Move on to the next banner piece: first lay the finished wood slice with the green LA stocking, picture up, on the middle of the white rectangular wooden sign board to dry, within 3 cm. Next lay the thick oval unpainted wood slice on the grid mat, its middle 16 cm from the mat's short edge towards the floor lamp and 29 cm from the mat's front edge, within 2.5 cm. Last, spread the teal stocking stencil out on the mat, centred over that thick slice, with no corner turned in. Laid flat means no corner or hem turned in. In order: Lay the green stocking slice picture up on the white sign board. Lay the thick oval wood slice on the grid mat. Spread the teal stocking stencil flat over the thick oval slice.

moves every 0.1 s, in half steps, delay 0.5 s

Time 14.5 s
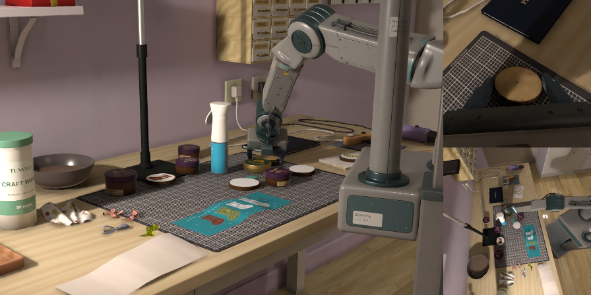C515 R534629709502574568600501496081e552527607

R501480498
R501460498
R501440487500496500500
R502436472500492500500
R499454440501482498500
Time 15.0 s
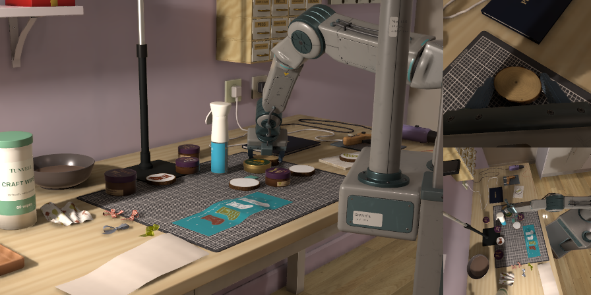C515 R534629710502574568600501496077e552527607

R495482410501474498500
R486498397498468499500
R476502399498466499500
R460504405500468500500
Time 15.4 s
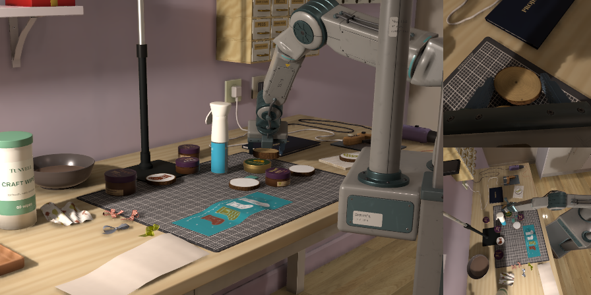C515 R534622708501574567600501497077e553520605

R441504409500468500500
R428502416500468500500
R425502424500468500500
R421502424500468500500
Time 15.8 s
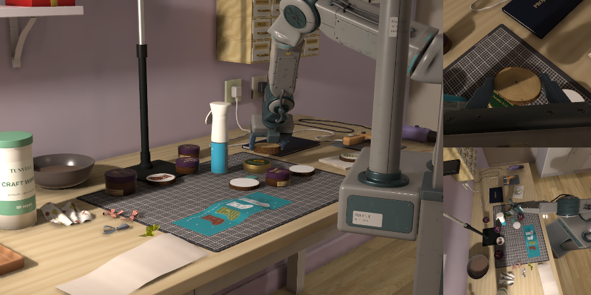C515 R532615692490574567599500515077e544511589

R420502421500468500500
R422502420500468500500e489502448
R421502422500468500500e490502451
R421502422500468500500e493500457
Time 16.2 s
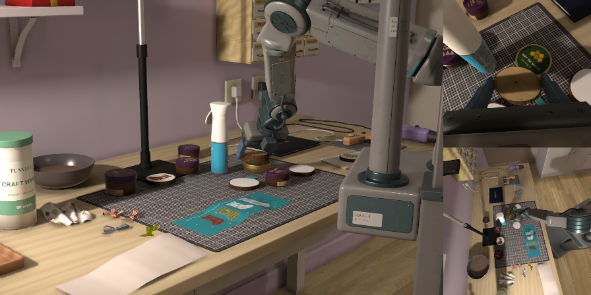C515 R521616672474574562592500539077e536512571

R421502422500468500500e495498463
R422502420500468500500e496500465
R424502421500470500500e497502468
R427510424498470499500e495510473
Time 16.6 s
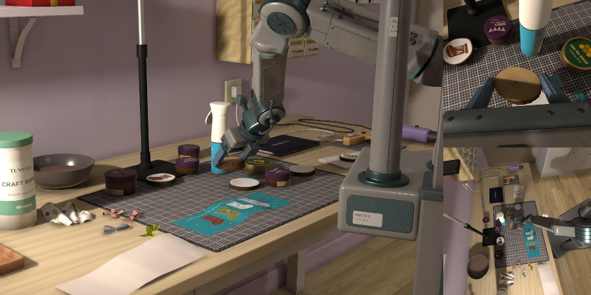C515 R504616655460574554580500560077e533512559

R436522433500472500500e491520481
R461542460500484500500e485540489
R487556485
R497548497
